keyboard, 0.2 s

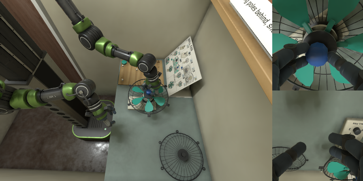R -127 653 214, 34 94 6, -18 0 98, 34, tips 0 -26 146, 12 25 146, -12 25 147. L 85 674 393, -10 99 9, 76 13 -64, 25, tips 0 21 145, 12 -21 147, -12 -21 146. Base. Camera 877, 0 86 51, 100 0 0

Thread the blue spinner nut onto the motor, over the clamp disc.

L> d1 f2 x15
